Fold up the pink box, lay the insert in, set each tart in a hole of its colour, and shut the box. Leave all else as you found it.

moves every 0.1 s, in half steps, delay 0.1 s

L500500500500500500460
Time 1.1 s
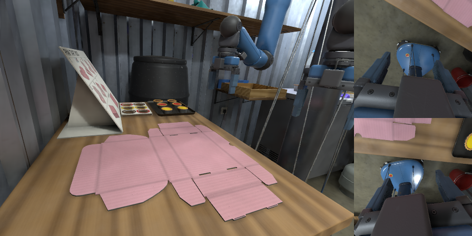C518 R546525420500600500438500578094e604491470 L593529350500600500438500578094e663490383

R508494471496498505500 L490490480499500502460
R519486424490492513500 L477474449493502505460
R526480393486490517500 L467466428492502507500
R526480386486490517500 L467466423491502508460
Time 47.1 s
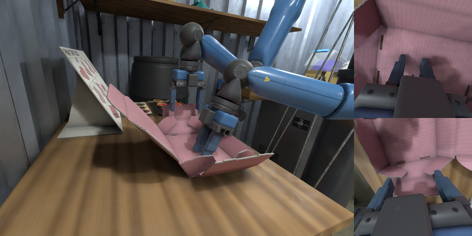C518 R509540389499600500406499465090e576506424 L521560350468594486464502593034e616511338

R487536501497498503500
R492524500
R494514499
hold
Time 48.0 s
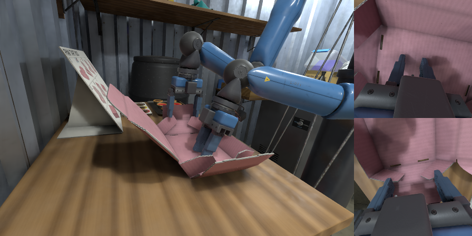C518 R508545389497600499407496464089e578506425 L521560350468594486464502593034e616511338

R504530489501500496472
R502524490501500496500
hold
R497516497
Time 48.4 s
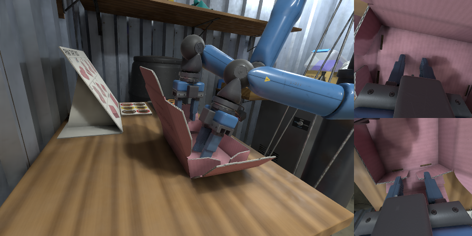C518 R510548386498600499407498464047e578506424 L521560350468594486464502593034e616511338

hold
hold
R497522497501498496475
R497528495501498494500 L501528496497500495500
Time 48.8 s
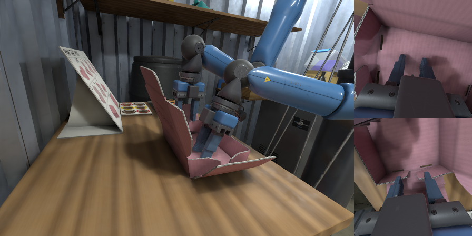C518 R510548386498600499407498464047e578506424 L521560350468594486464502593034e616511338

R497534495 L499498494496500499500
R495538497 L499460487498500502500
R497538497 L496426481501500504500
R498526500 L503416476503500505500
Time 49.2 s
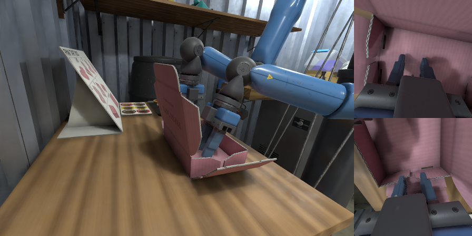C518 R510549386499600500407499464032e578506424 L522558350467593485464502593035e617511337

R500524500 L515416466506502499500
L526422452512502492500
L530436437514504491500
L532454425514504491500
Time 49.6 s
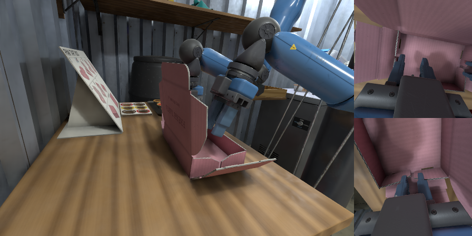C518 R510551385499600500407499463022e578506424 L525536342466594491465497594035e618511336

L534480415516504491500
L534500409516504493500
L533510405515502495500
L532516407515502495500
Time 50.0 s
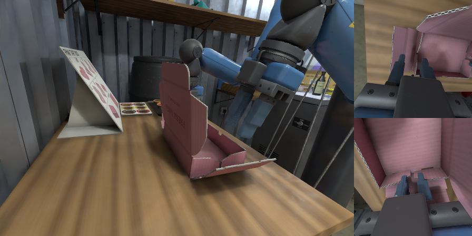C518 R510551385499600500407499463022e578506424 L534530324471596503468487594035e620512333

L529536414516502493500
L522552427516502493500
L511538457509502496500
L501514486
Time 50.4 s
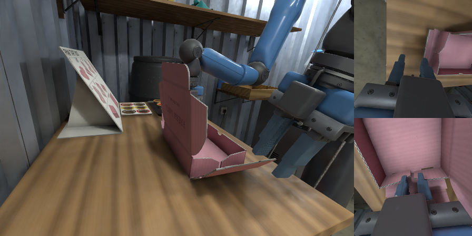C518 R510551385499600500407499463022e578506424 L541537305475595517469476592035e621512330

hold
hold
L496502499500500498500
L496502499
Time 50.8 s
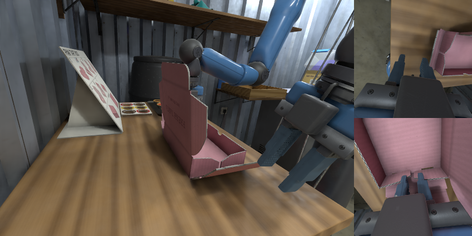C518 R510551385499600500407499463022e578506424 L542538303475595517469475592035e621512329

L493520503505500497500
L491550506509500494500
L486554519513502495500
L477532540513502497500
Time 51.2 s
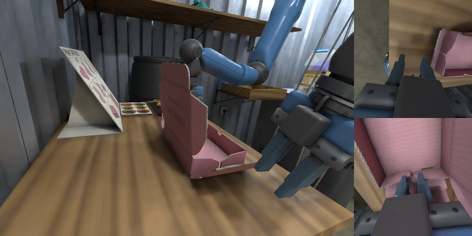C518 R510551385499600500407499463022e578506424 L541543304478595521469473591035e620511329

L472506555513502499500
L470486563510502502500
L472480564509500504500
L473482562510500502500
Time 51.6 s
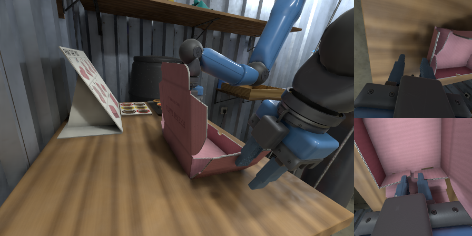C518 R510551385499600500407499463022e578506424 L536546316479593530470465589035e619511330

L473492558508500502500
L474504556508502502500
L476518554502502500500
L480528547492500498500
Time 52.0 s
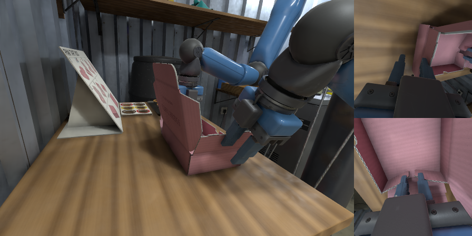C518 R509551385499600500407499463022e578506424 L532543326477591534470460587034e618511330

R505516505 L489528534489500496500
R503502503
R500488500 L497516503490498498500
L500514498478496495500
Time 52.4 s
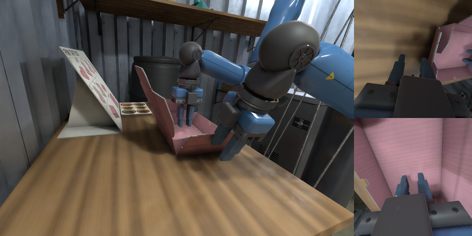C518 R509552386500600500407500463022e578507424 L529547335479593530470464588035e618512332

L502518500470496496500
L500518502468496497500
L500520500467496499500
L498522500469496504500
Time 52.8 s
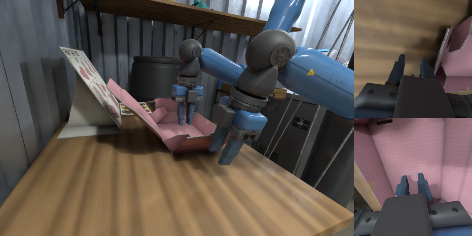C518 R510551385500600500407500463022e578506424 L529551335481598511466483593035e618511333

L497520495473496511500
R500500498 L496516491481496523500
L496512491485498530500
L496508491485500530500
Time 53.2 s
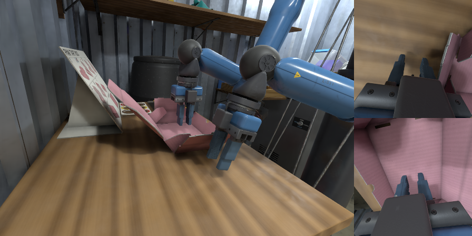C518 R509551386501600500407501463022e578506424 L528555334475597492464499593035e623512334

L493504492487500530500
L491502496487500532500
L491500496487500532500
L491498496489500532500
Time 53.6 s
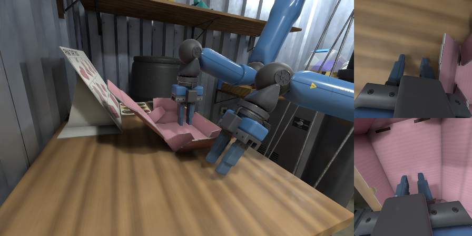C518 R510551385500600500407500463022e578506424 L527556332451585481464500593035e634512333

L493498496489500530500
L492498498487500530500
L494498499491500525500
L498498500496500511500
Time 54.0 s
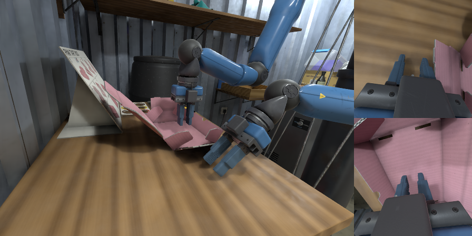C518 R510551385500600500407500463022e578506424 L525556331433569474464500593035e642511331

hold
hold
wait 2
R502498500 L502500500
R504498499 L504498501
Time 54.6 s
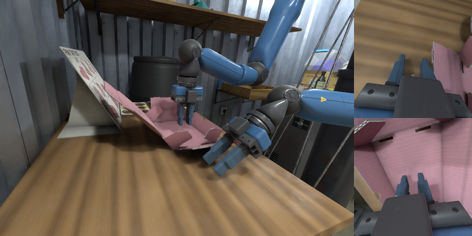C518 R510551385501600500407500463022e578506424 L524556331429565473464500593035e644511331

R504498499 L504498501
hold
hold
hold
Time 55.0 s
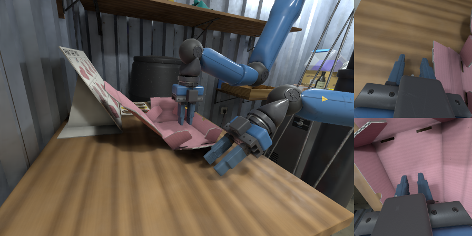C518 R510551385500600500407500463022e578506424 L525555332429565473464500593035e644511331

L500500500500500500465
hold
hold
hold
hold
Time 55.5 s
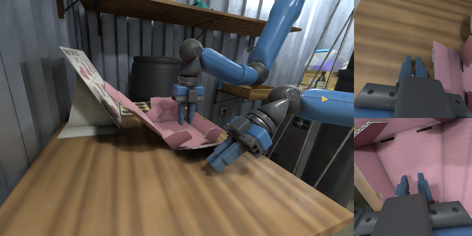C518 R510551385500600500407500463022e578506424 L525555332429565473464500593011e644511331

hold
L500500500496498499500
L503500497492490498500
L503500495489486496500
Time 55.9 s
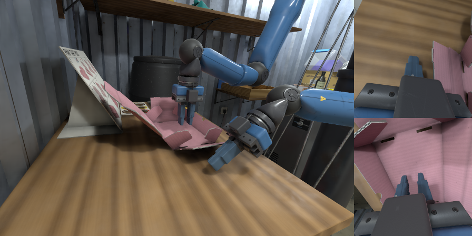C518 R510551385500600500407500463022e578506424 L525556331430565470462502593000e644511331

L501500494487484495500
L501502494490488498500
L500500498496494499500
hold
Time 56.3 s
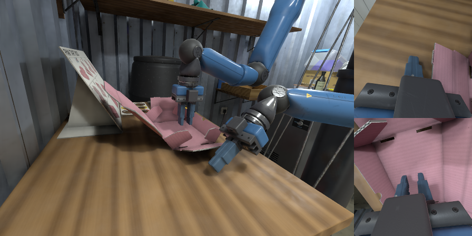C518 R510551385501600500407500463022e578506424 L525556330435564459454510588000e640511331

hold
hold
L500512502506508501500
L499524506511514504500
L499520506509512504500
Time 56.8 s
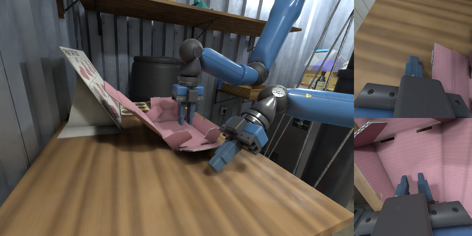C518 R510551385500600500407500463022e578506424 L525556330435564459454509588000e640511331

L499514504507510504500
L500514502
L502518502502504498500
L502520502
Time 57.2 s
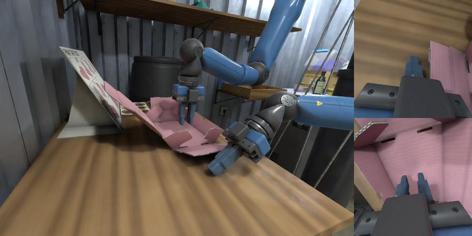C518 R511550385500600500407500463022e578506424 L525559331429564469461502592000e643511331

hold
hold
hold
R492500509495530503513 L500496502506504493540
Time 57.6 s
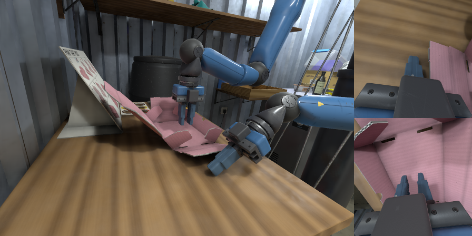C518 R511551385500600500407500463022e578506424 L525559331429563470462502593000e644511331

R485498515488558508500 L500470502508506490540
R484498517486566509500 L506426493507506477540
R486496517486568507500 L519402488506512462540
R488496518488568508500 L522412490499528459540
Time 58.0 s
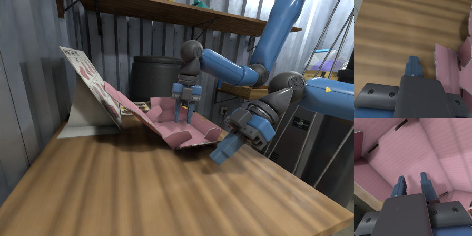C518 R507550388494600493400494504035e581508427 L526548330437574476467502594005e643511332

R486496517488568510500 L518436494488544463540
R484498517488568508500 L511460494482554468540
R482500519486566507500 L509474498482558472540
R483506521486566509500 L506482499481558475533
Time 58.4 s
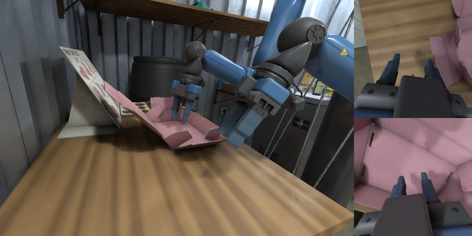C518 R504550392483598489417491555035e585509430 L530536329452587488503515599062e634512334

R485512521486566509500 L508486500480558477500
R489530522486558509500 L508488500480558477500
R492548519486546509500 L508490500480558479500
R495548513491528506500 L506490499480560479500
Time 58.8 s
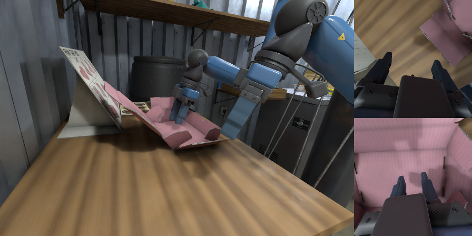C518 R501553396472595489447494585035e590510433 L531533329463593493544524587088e626512334

R500534502495512503500 L507490497482560478500
R511518478 L507490497482558480500
R522514456 L507492497481554482500
R529514443502502498500 L503496497488534487500
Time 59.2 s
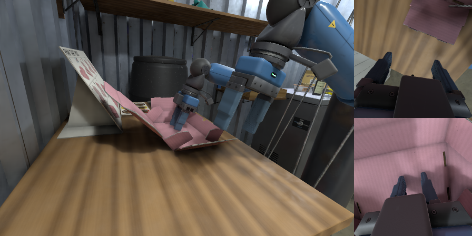C518 R502559395467594488460497591034e594511434 L533530329476597493584524549088e618511334

R529514439
R529514439500500498500
R531514441500500498500
R531514443
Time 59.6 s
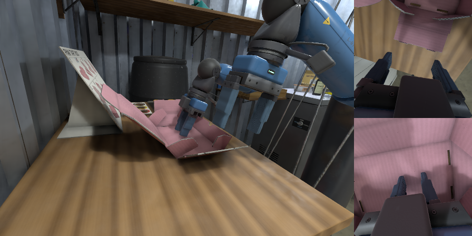C518 R508559383467594489461497592034e594511432 L534530329479597492589522539088e616511334

R531514441500502498500
R531514441
R528514445
R518514465
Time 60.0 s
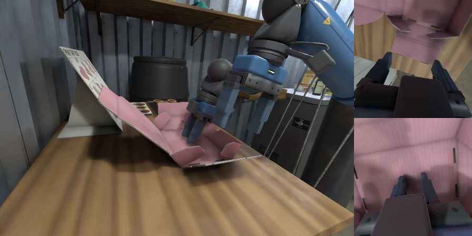C518 R514559371467594490463497593034e594511429 L534530329479597492589522540088e616511334

R509514486
L498500500
hold
R502514498502500498500
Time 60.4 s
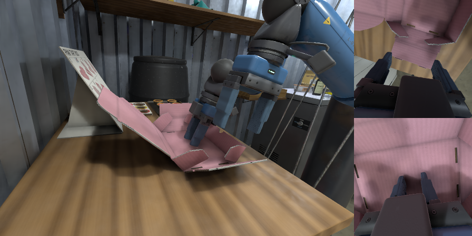C518 R515559368467594489463497593035e593510428 L534530329479597492589522540088e616511334

hold
L497502497
hold
L497500497
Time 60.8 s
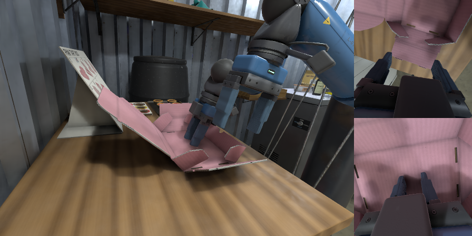C518 R515559368467594490463497593035e593510428 L533530329479597492589522540088e616511334

hold
hold
hold
R502520498 L485518511501504496500
R502526500 L471534522502508492500
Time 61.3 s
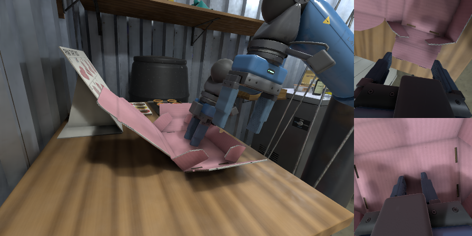C518 R515560368467594490463497593034e593510428 L533530329479598492589522539088e615511334

R502528502 L468540524503508488500
L471542520503506486500
L479544512505504485500
L489544506507502485500
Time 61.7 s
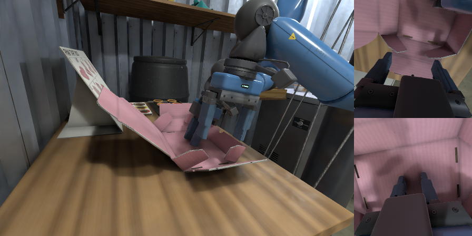C518 R515560368466594489463498593035e593510428 L528538334487599494592514535088e609510335

L496536501
L498524500500500498500
L498512498
L498510500
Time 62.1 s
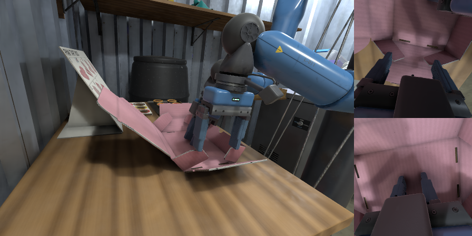C518 R515560368467594489463498593035e593510428 L527545334493600497594507535088e607509334

hold
hold
L499514506502500498460
L497520514503500497500
L498526518501500494500
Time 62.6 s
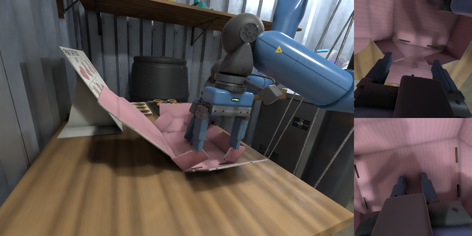C518 R515560368466594489463498593035e593510428 L526545335494600498594507534087e606509334

L501532516501500494500
L503536515503500495500
L501530513503498495500
L500522508
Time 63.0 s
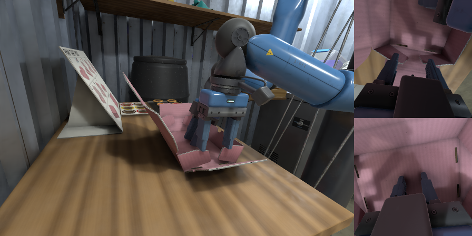C518 R515560368466593488463498593035e593510428 L526546338497600498594504534061e604509335

L502518502502500498500
hold
hold
L502524502503500497476
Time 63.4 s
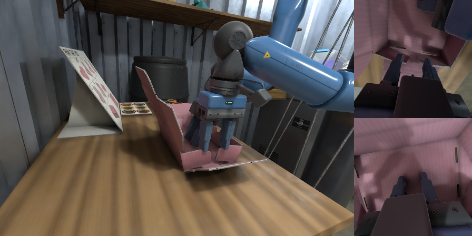C518 R515560368466593488463498593035e593510428 L526548339498600499594503535046e604509335

R499522504 L501530506503500495500
R491494514502500500500 L501536506
R482460529499500504500 L499540504
R472430533495500505500 L502544502
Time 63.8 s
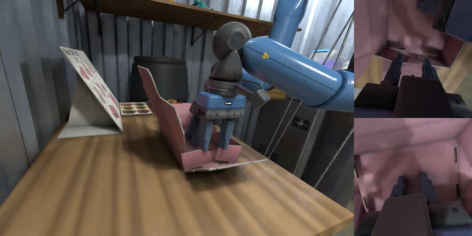C518 R515559369466593488463498593036e594511429 L526548340499600499593502536045e604508335

R474420537496500501500 L500530502
R480420545497500495500 L502530500
R485422552496498491500 L502530500
R483428562495496487500 L502532500
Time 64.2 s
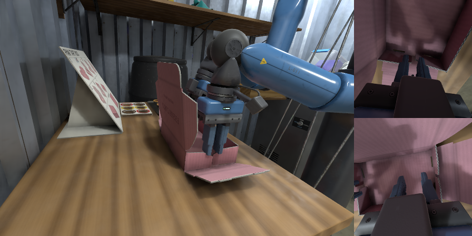C518 R510542379465593485464502593035e593511430 L526551340498600499593502536021e604509336

R477438571496496483500
R470466582496496483500
R462492590493496484500 L502532500
R460506594491496484500
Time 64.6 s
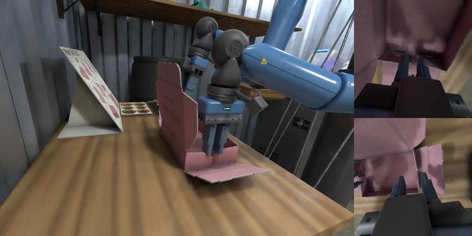C518 R506528395476595480462510592035e586509432 L526551340498600499593502536021e604509336

R460512594491496484500
R464534582490496479500
R469552567489496477500
R479538539493498486500
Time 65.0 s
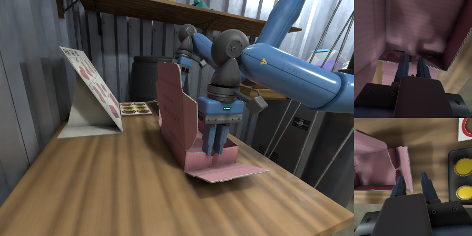C518 R499531415490595471461522589035e577507437 L526551340498600499593502536021e604509336

R490514510499500496500
hold
hold
hold
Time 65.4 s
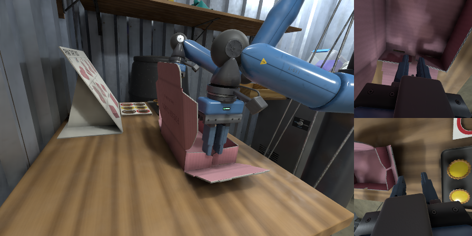C518 R497536420496595468461528588035e574506439 L526551340498600499593502536021e604509336

hold
R492506498
R491506496
R489506496
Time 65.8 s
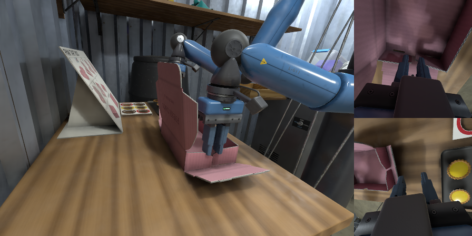C518 R497536420496595468462528588035e574506439 L526551340498600499593502536021e604509336

hold
hold
hold
R497536497499500494500 L502534500
R500564492497500487500 L504536501
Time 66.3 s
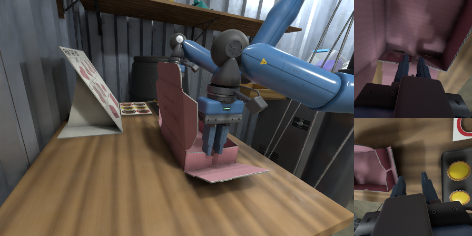C518 R496537420496595468462528588035e574506439 L526551340498600499593502536021e604509336

R506546473494500489500
R510510453495500493500
R514490444495500497500
R516482442495500497500
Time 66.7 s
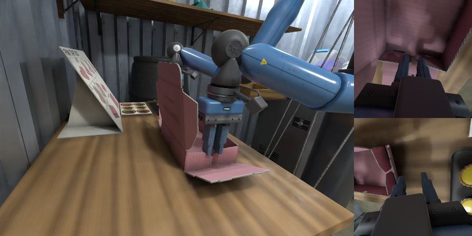C518 R498545414503594465464533587035e574506438 L526551340498600499593502535021e604509336

R516484442495498497500
R516492444493498496500
R516500446491500496500
R510504453493500496500
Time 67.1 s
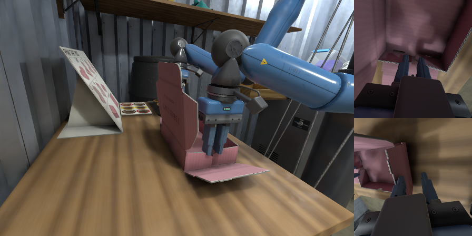C518 R503541402505592461464538585035e576507435 L526551340498600499593502535021e604509336

R504506470
hold
hold
hold
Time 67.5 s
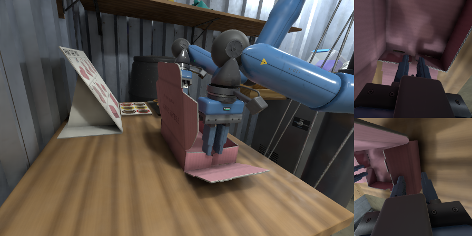C518 R505541396506590458464541584035e578507434 L526551340498600499593502535021e604509336

hold
R499512484
R504522472 L502534498
R505532475508500502500 L502526498
R504536482513500505500 L502518498
